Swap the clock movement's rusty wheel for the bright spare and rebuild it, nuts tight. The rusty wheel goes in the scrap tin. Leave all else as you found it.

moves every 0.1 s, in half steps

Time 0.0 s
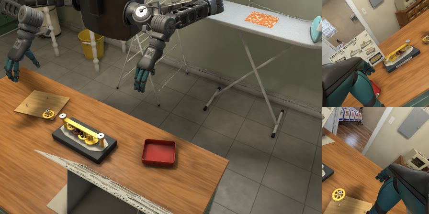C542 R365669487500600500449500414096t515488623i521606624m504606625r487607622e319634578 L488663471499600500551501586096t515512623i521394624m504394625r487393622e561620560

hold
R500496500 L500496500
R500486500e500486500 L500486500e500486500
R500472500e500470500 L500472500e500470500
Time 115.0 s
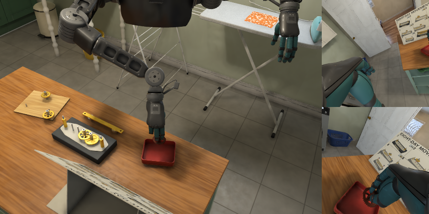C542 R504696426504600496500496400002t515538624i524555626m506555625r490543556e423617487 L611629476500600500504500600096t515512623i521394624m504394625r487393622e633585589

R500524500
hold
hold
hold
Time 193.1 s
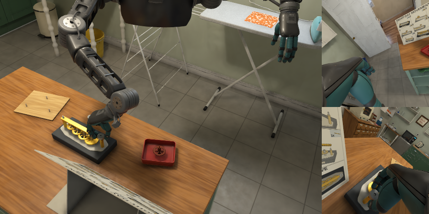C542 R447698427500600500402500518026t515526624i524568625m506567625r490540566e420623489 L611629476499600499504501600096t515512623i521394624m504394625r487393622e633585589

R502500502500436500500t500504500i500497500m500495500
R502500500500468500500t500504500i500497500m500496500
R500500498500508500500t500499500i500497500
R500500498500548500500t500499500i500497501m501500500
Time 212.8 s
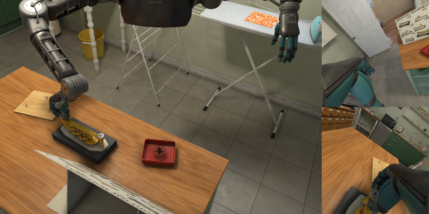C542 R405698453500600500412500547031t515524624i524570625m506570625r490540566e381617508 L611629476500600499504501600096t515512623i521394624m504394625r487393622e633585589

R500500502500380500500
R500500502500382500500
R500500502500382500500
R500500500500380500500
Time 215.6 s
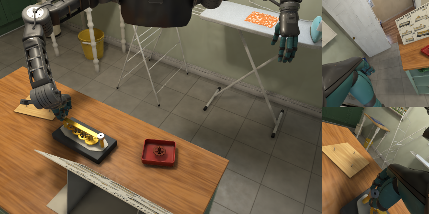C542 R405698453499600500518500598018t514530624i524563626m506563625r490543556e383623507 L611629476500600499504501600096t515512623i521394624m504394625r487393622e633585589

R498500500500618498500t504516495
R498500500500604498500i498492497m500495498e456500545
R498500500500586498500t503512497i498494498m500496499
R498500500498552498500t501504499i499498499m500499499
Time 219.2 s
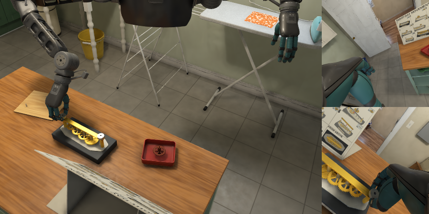C542 R405698453501600500448501415018t514531624i524564625m506564624r490540563e360612538 L611629476500600500504500600096t515512623i521394624m504394625r487393622e633585589

R500500498502618500500t503517495i498491497m500493497r500500497
R498500498502620502500e556506400
R498500498502620502500r500500497
R500500498502620502500m499494498r500501497e562508417
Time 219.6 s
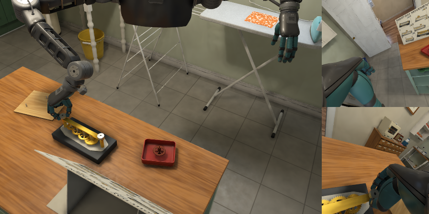C542 R405698453501600500402501483018t514530624i523563625m506563624r490541559e370613520 L611629476500600500504500600096t515512623i521394624m504394625r487393622e633585589

R500500498502620500500
R498498498502620500500
R498500498502622500500t504517495r500501498
R498500498502622500500e538518466
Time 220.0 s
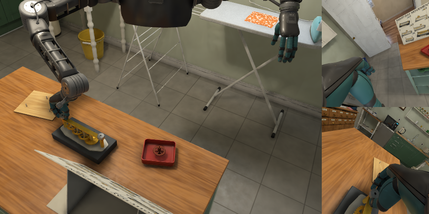C542 R405698453500600500422500563018t514531624i523563625m505563624r490542557e380618508 L611629476500600499504501600096t515512623i521394624m504394625r487393622e633585589

R500500500502620500500
R500500500500618500500
R498500500500620500500
R498500500500620500500
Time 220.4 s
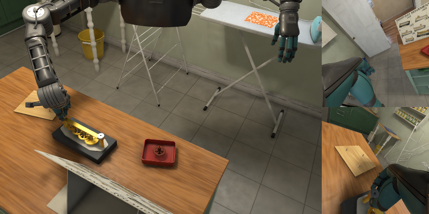C542 R405698453500600500496500600018t514531624i523564625m505563624r490542556e384622506 L611629476500600499504501600096t515512623i521394624m504394625r487393622e633585589

R498500500500618500500e475510523
R498500500500616500500
R498498500500602498500
R500498500500582498500t503512496i499493498m500495498r500501500
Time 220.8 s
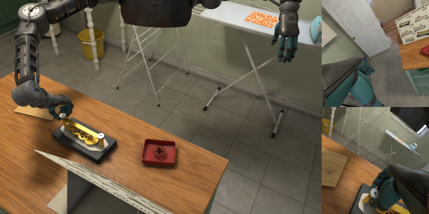C542 R405698453500600501567499575018t514531624i524564625m505564625r490542556e377624513 L611629476500600499504501600096t515512623i521394624m504394625r487393622e633585589

R500500500500550500500t501504499i500498499m500498499r500501500
R500500500500520500500t500499500i500501500m500501500r500499500
R500500500498504500500t500497500i500503500m500503500r500499500
Rt500496500i500504500m500504500
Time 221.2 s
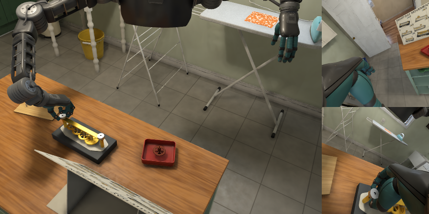C542 R405698453500600500577500563023t514528624i524566625m505566625r490542556e374624516 L611629476500600499504501600096t515512623i521394624m504394625r487393622e633585589

hold
Rt500497500r500499503
R500500500500494500500t501498500i500501500m500501500r500499505
R500500500500470500500r500498506
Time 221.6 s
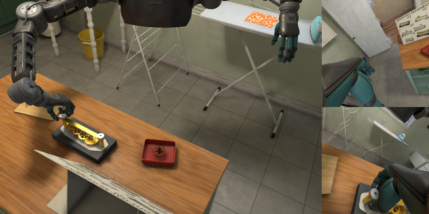C542 R404698453500600500575500566029t514525624i524569625m506569625r490541560e374624516 L611629476500600499504501600096t515512623i521394624m504394625r487393622e633585589

R500500498500440500500m501501500r500499506
R502500498500410500500i500501500
R502500500500392500500r500500503
R502500500500384502500e535482464
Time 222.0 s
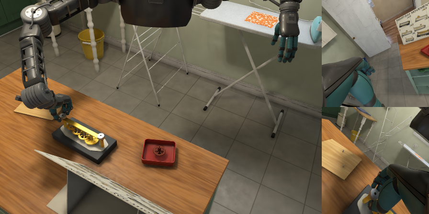C542 R405698453501600500520500598030t515525624i524570625m506569625r490540565e381624509 L611629476500600499504501600096t515512623i521394624m504394625r487393622e633585589

R502498498500382502500
R502498500500380502500
R500500502500380502500
R500500502500382502500
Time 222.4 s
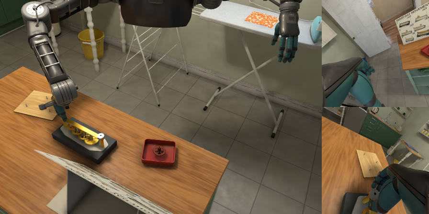C542 R405698453500600500439500579030t515525624i524570625m506569625r490540566e383619506 L611629476500600499504501600096t515512623i521394624m504394625r487393622e633585589

R500500500500384500500
R500500500502384500500e471468525
R500500502500382500500
R500500502500382500500
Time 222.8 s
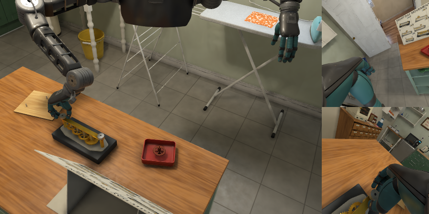C542 R405698453500600500400500508030t515525624i524570625m506569625r490540566e377613511 L611629476500600499504501600096t515512623i521394624m504394625r487393622e633585589

R500500502500382500500
R500500502500384500500
R500500502498384500500
R498500502498382498500
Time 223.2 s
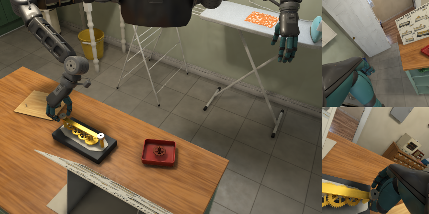C542 R405698453500600501427500431030t515525624i524570625m506569625r490540566e366611526 L611629476499600499504501600096t515512623i521394624m504394625r487393622e633585589

R498500502500384498500t500504500i500496500m500496500
R496498500498400500500
R496498498498420500500i500496500
R498498498498450498500t500503500i500496500m500496500
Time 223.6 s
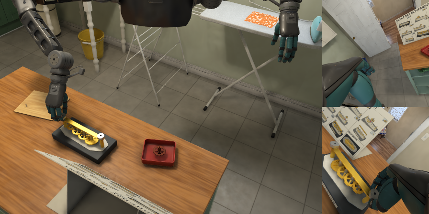C542 R405697453499600501486500401023t515528624i524566625m506566625r490540566e358611543 L611629476499600499504501600096t515512623i521394624m504394625r487393622e633585589

R498500498498482498500i500496500m500501500
R498502500500524498500i499499500m500499500
R500502500500560498500t501510498i499497499m500497499r500501498
R500502500500590500500t502516495i499493497m499493497r500500497
